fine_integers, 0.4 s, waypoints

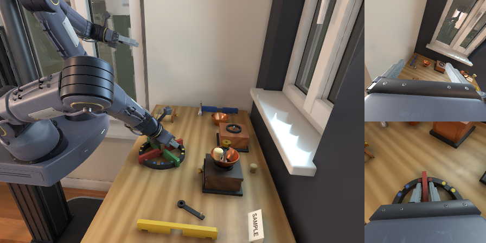R 481 54 31, 47 49 -73, 72 -69 0, 20. L 253 342 376, 96 14 -25, 20 -95 24, 110. Base. Camera 584 -686 529, -8 88 -47, 99 11 3
48067,5390,3061,-24686,-10506,-9687,2019,25341,34214,37649,23839,4734,18888,11000,0,0,0

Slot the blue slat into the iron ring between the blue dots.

47910,2211,8954,-24875,-10249,-9889,3019,32806,35694,35100,24626,1385,17374,7500,-12,2,1
